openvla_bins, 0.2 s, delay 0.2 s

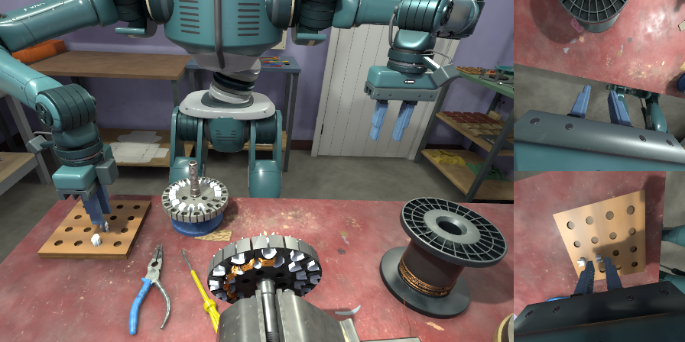R -296 80 548, -4 84 53, -2 -54 84, 20. L 251 -73 560, -3 84 54, -100 -3 -2, 33. Base. Camera 432, 4 -84 -53

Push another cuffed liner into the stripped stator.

128 134 131 128 128 128 46 128 128 128 128 128 128 76 128 128 128
